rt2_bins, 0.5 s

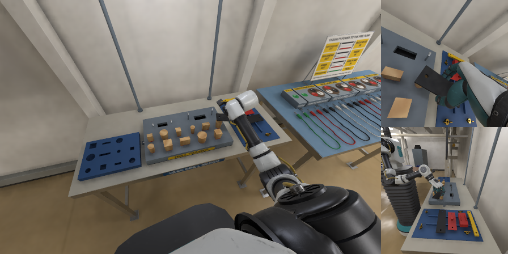R 504 -454 106, 1 0 -100, 91 -42 0, 49, tips 15 15 124, 23 79 125, 7 79 125, -10 43 56, -22 42 51. Base. Head -23 49. Camera 63 -36 672, 61 -25 -75, -39 -92 0

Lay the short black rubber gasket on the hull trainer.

0 159 211 130 128 129 85 164 128 128 128 128 128 128 128 128 128 128 128 128 128 128 128 128 128 128 128 128
